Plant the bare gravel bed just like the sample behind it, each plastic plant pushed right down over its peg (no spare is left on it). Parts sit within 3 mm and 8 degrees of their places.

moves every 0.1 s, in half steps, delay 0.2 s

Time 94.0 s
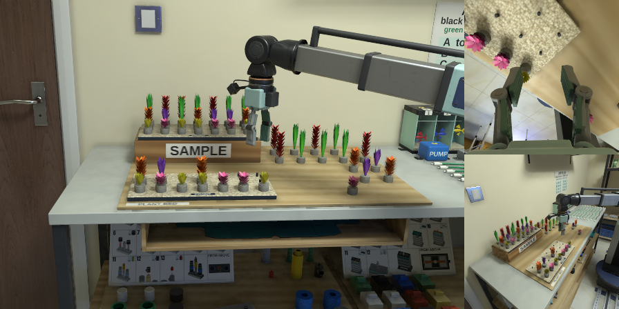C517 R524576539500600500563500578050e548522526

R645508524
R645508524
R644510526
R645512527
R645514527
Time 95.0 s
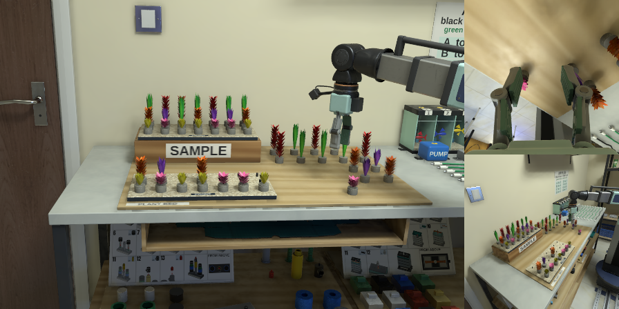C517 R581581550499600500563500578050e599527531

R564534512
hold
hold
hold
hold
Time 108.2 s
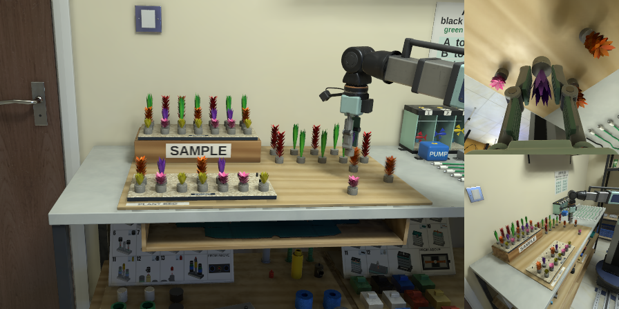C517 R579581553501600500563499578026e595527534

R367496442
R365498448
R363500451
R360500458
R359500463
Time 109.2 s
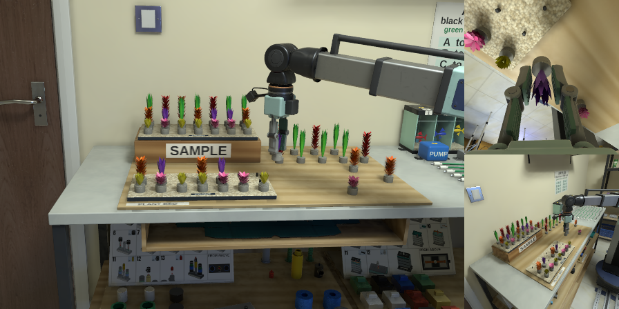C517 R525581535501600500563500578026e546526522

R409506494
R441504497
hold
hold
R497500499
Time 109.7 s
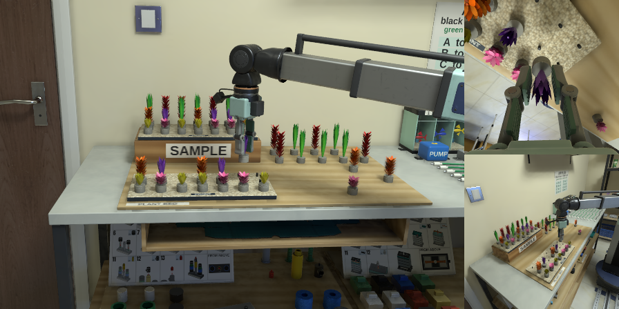C517 R508582534500600500563500578026e530527522

hold
hold
R500522500
R500542500
R500560500
R500564500
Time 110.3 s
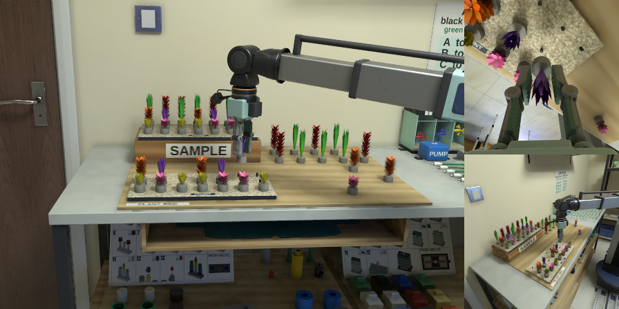C517 R508584534500600500563500578026e529529522

R500556500
R500544500
R500538500
R500534500
R500526500
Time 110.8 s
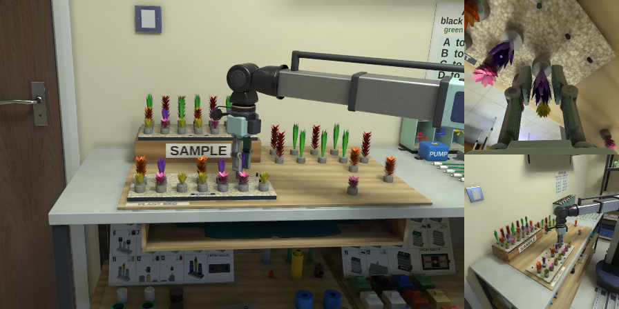C517 R508595534500600500563500578026e529538522

hold
hold
R500508500
hold
hold
R500508500500500500518
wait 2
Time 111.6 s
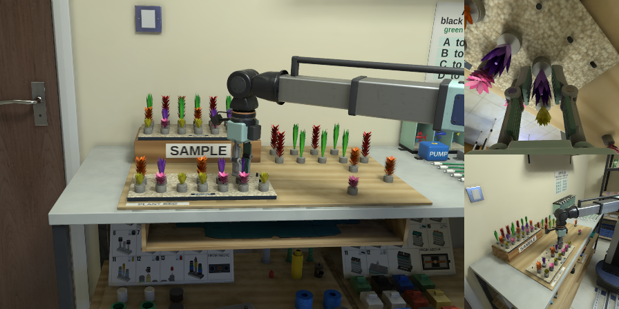C517 R508597534500600500563500578026e529540522

hold
hold
hold
R500480500
R500446500
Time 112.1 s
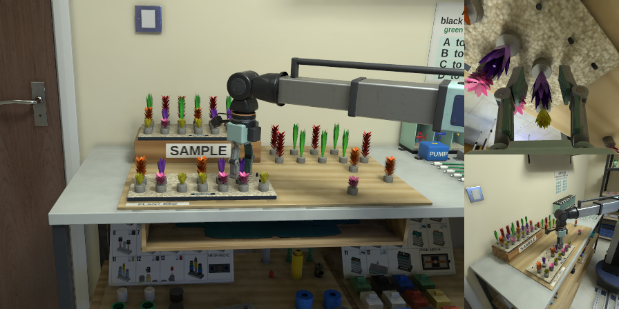C517 R508598534500600500563500578044e530541522

R503412501500500500503
R508390505
R526392512500500500504
R551412525
R581442539
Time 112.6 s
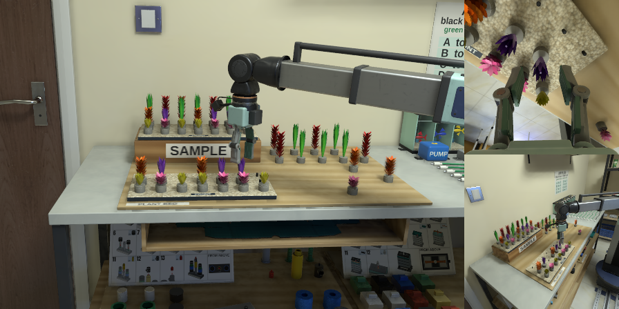C517 R509582534500600500563500578048e531527522

R607472551
R623492557
R634502562
R635506564
R636508566
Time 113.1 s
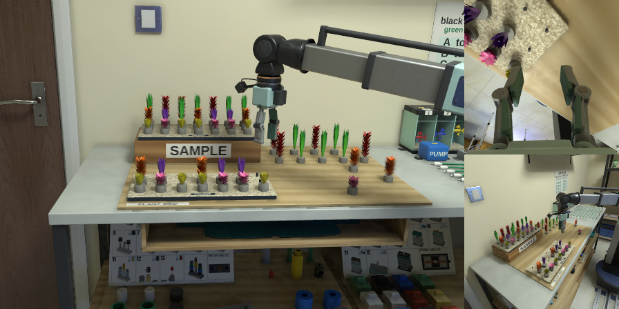C517 R529576544499600500563500578048e549522529

R635510564
R636510563
R636510563
R638510565
R638512565
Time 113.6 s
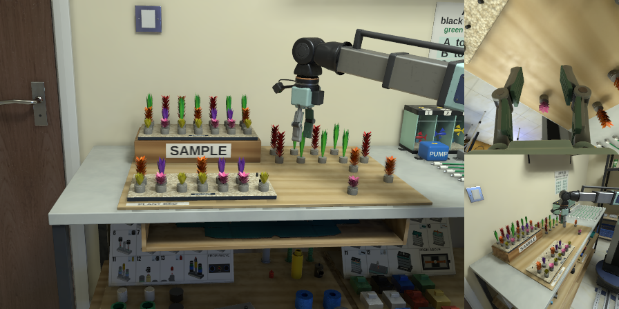C517 R555577557499600500563501578048e574523539

R638516565
R634522562
R631528562
R614534554
R590540542
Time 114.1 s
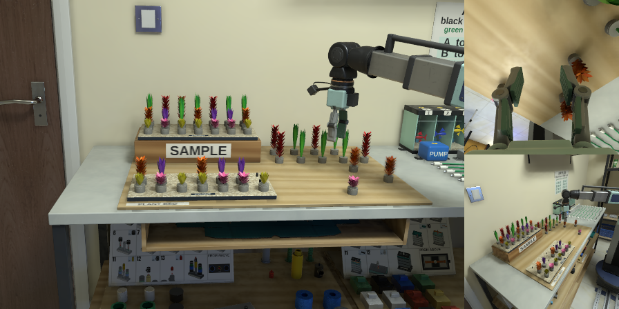C517 R582581569499600500563501578048e597526549

R559538527
R533526515
hold
hold
hold
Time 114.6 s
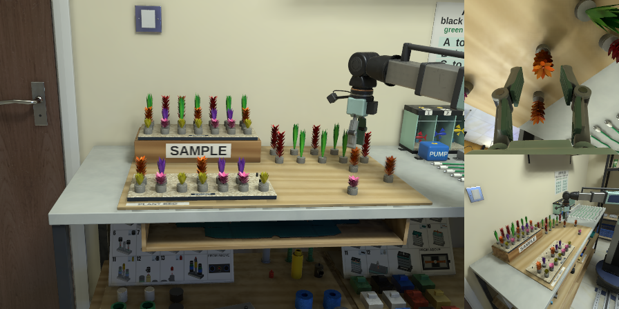C517 R594587575499600500563500578048e607532554

hold
R499522498
R499546498
R499564498
R500568500
R500556500
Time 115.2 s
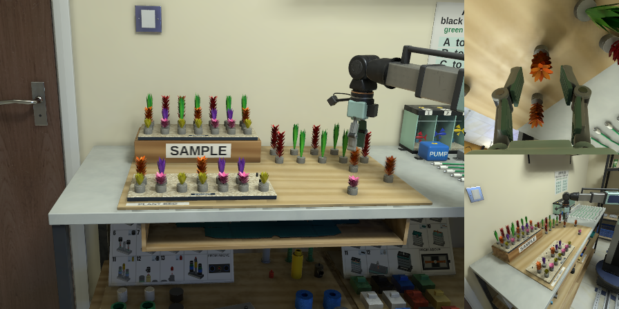C517 R594591575500600500563500578048e607536554

R500540500
R500522500
hold
hold
R500502500500500500473
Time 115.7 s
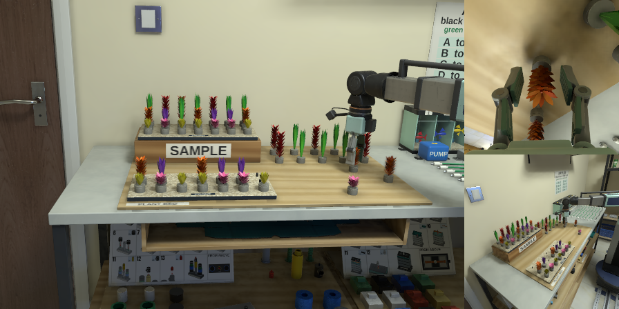C517 R594600575500600500563500578048e607543554

R500500500
hold
hold
hold
hold
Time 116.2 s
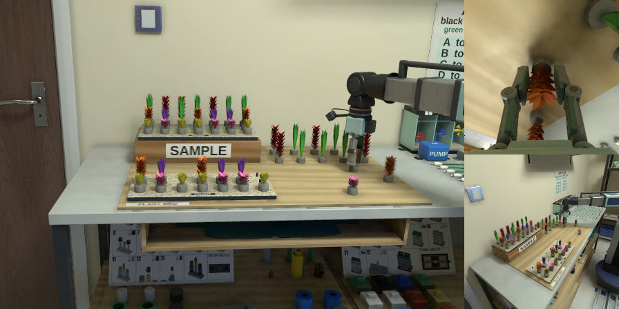C517 R594600575500600500563500578026e607543554

R497496499
R491478496
R479456489
R457440477
R434436463
R410442450
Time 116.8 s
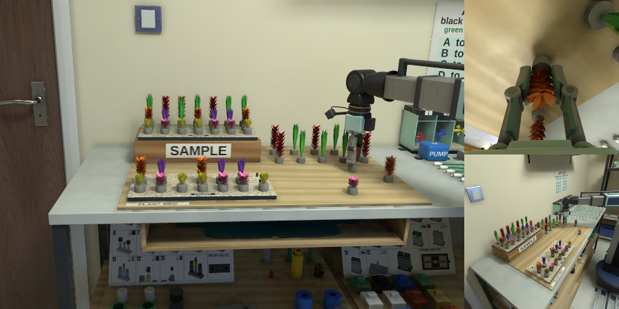C517 R592596574500600500563500578026e605538552

R393452442
R381462435
R376470434
R374478431
R372482432
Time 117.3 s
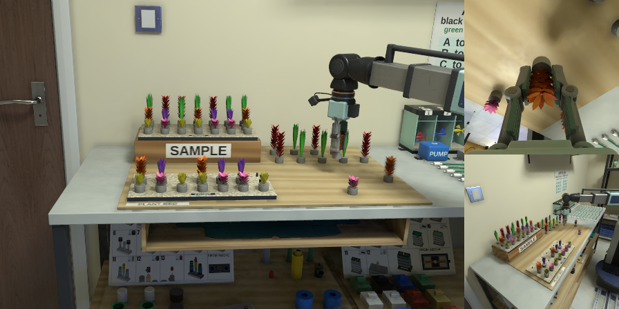C517 R574586564500600500563500578026e587530544

R373484429
R373486429
R373488429
R372490432
R375492432
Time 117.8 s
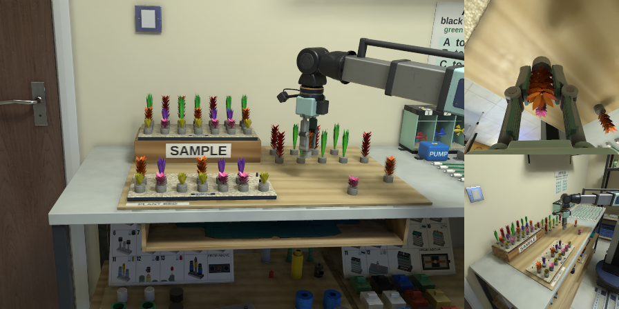C517 R549583550500600500563500578026e565528533

R379494435
R396498443
R417500455
R449502471
hold
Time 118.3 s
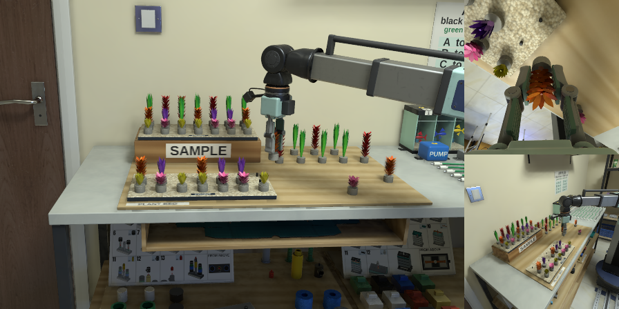C517 R525581538500600500563500578026e545527523

hold
hold
hold
R500520500
R500542500
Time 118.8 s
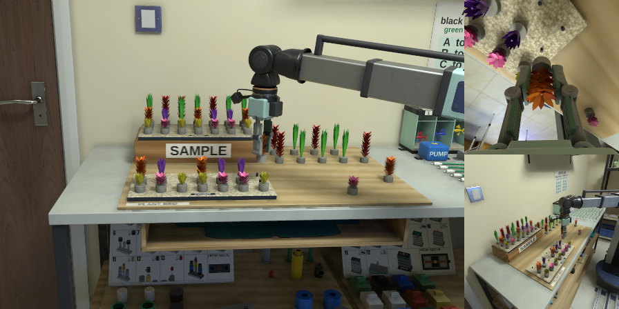C517 R521582535500600500563500578026e542527522

R500560500
R498564501
R500556500
R500544500
R500538500
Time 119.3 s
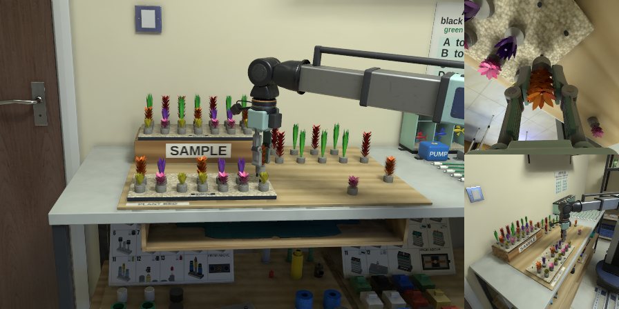C517 R520591535500600500563500578026e542535522

R500534500
R500524500
R500514500
R500508500
hold
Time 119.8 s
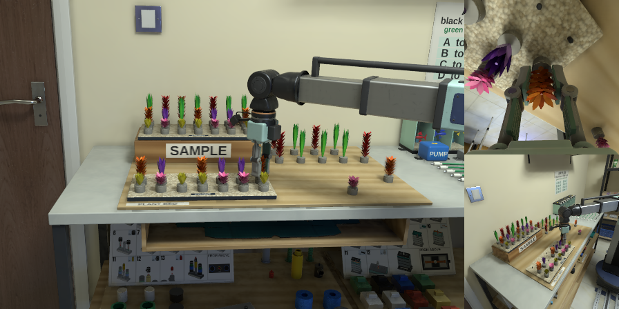C517 R521597535500600500563500578026e542540522

hold
R500508500499500498518
hold
hold
R500508500500500500500
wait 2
R500482500
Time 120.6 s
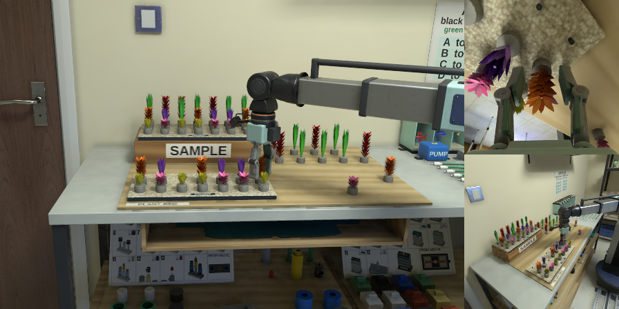C517 R521598535500600500563500578044e542541522

R500450500
R502416503500500500503
R506394510
R517398527500500500505
R532416551
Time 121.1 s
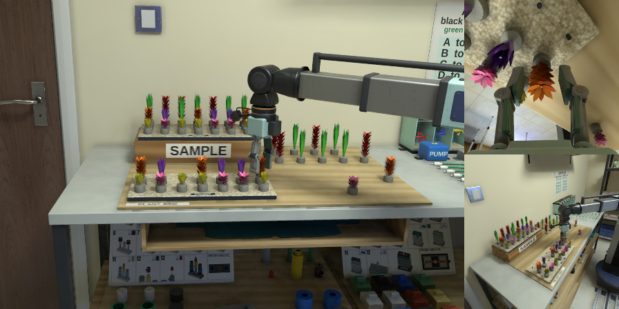C517 R521590535500600500563500578045e542532522

R548442576
R561462597
R569476613
R573482620
R576484620
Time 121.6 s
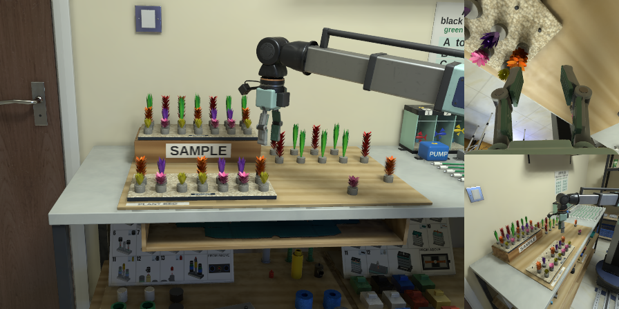C517 R528576548500600500563500578049e550521535

R576484620
R577486622
R577490622
R576496620
R573504617
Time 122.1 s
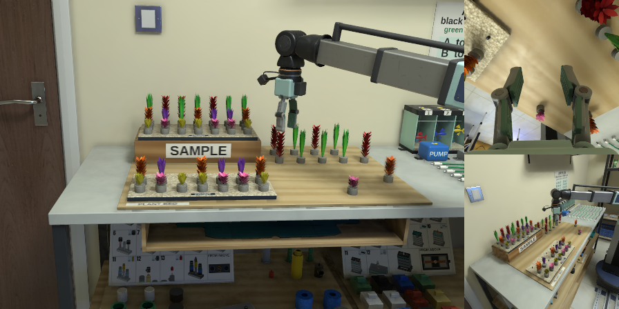C517 R543573571500600500563501578049e562519556

R564516602
R549528578
R532530551
R517522527
hold
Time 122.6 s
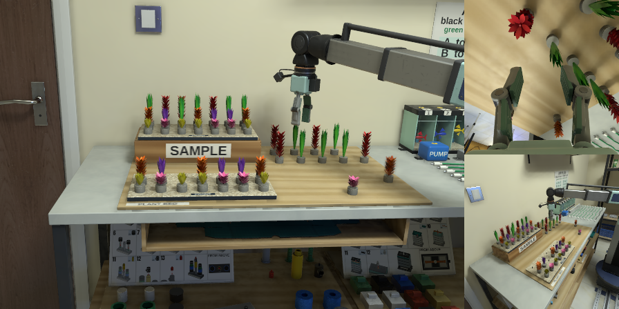C517 R555575592500600500563501578049e571521573

hold
hold
hold
R500542500
R500582500
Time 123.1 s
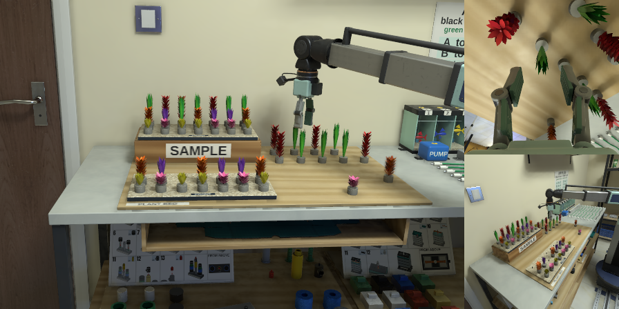C517 R557577594500600500563500578049e572523574

R500618500
R502624499
R502598499
R502562499
R500530500
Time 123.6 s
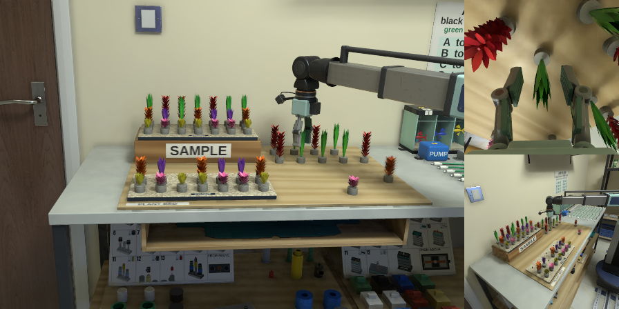C517 R557596594500600500563500578049e572539574

hold
hold
R500502500500500500471
R500500500
hold
